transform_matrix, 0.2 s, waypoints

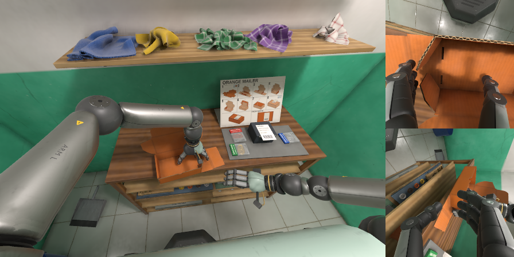R 357 -203 878, 34 80 -49, 10 49 87, 30, tips 0 -25 145, 23 24 147, 0 23 147, -23 24 147. L 513 -57 840, 2 -1 -100, -18 98 -1, 126, tips 0 76 145, 23 -74 147, 0 -74 147, -23 -74 147. Base. Head -7 48. Camera 133 -12 1505, 66 -8 -74, -12 -99 0
right matrix: -0.936 0.098 0.339 0.357 0.342 0.490 0.802 -0.203 -0.088 0.866 -0.492 0.878; gripper: 0.030; thumb: 0.000 -0.025 0.145; index: 0.023 0.024 0.147; middle: 0.000 0.023 0.147; ring: -0.023 0.024 0.147
left matrix: -0.984 -0.179 0.022 0.513 -0.179 0.984 -0.005 -0.057 -0.020 -0.009 -1.000 0.840; gripper: 0.126; thumb: 0.000 0.076 0.145; index: 0.023 -0.074 0.147; middle: 0.000 -0.074 0.147; ring: -0.023 -0.074 0.147
base: 0.000 0.000 0.000
head: -0.118 0.837

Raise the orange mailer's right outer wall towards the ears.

right matrix: -0.904 0.160 0.397 0.361 0.428 0.340 0.837 -0.184 -0.001 0.926 -0.376 0.817; thumb: 0.000 -0.024 0.145; index: 0.023 0.023 0.147; ring: -0.023 0.023 0.147
left matrix: -0.983 -0.179 0.038 0.513 -0.179 0.984 0.001 -0.055 -0.038 -0.006 -0.999 0.823; thumb: 0.000 0.075 0.145
